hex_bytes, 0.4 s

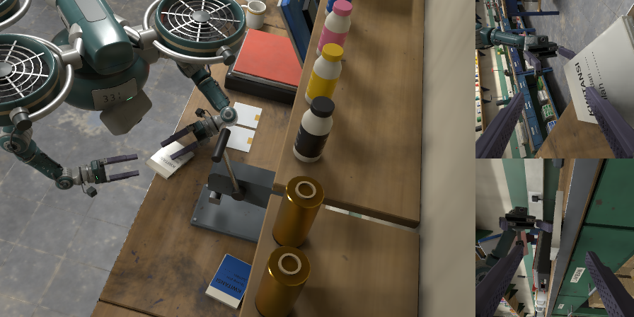R -202 1359 1014, 95 0 31, 0 100 0, 80. L -88 1302 1044, -83 37 -41, 34 93 17, 79. Camera 1366, 8 78 62, 99 -11 0

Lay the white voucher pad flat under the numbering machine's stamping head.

7F98038688008008008D880471779A8057FA80A000
